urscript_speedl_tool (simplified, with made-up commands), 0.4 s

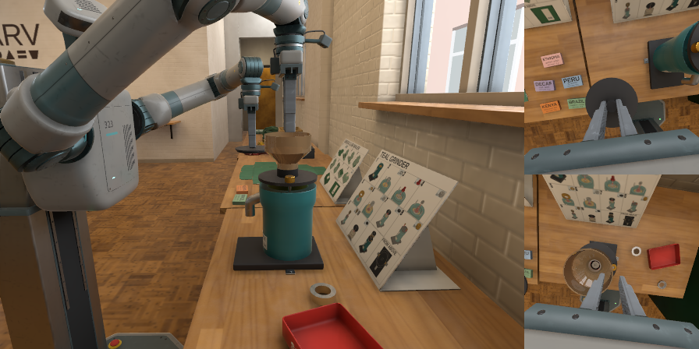R 65 73 772, 0 100 -1, -1 -1 -100, 34. L -37 164 1121, 0 100 0, 0 0 -100, 22. Base. Camera 449, 0 24 97, 100 2 0

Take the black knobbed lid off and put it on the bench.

right: speedl(in_tool([0.000, 0.000, 0.000, 0.00, 0.00, 0.00]), a=5)
right: rq_move(188)
left: speedl(in_tool([-0.013, -0.039, 0.223, 0.00, 0.00, 0.00]), a=5)
left: rq_move(227)
set_base([0.000, 0.000, 0.000])
